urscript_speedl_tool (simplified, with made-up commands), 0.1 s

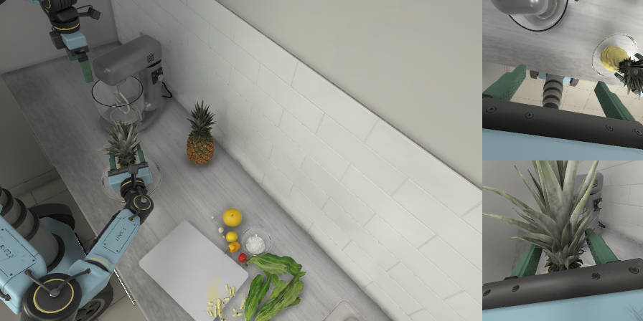R -264 772 621, -35 -1 94, 93 -7 35, 69. L -402 600 789, 0 100 0, 63 0 -78, 110. Camera 1763, 9 78 62, 99 -12 0

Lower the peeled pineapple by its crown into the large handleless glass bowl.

right: speedl(in_tool([-0.022, -0.004, 0.004, 0.00, 0.06, 0.02]), a=5)
right: rq_move(106)
left: speedl(in_tool([0.000, 0.000, 0.000, 0.00, 0.00, 0.00]), a=5)
left: rq_move(0)
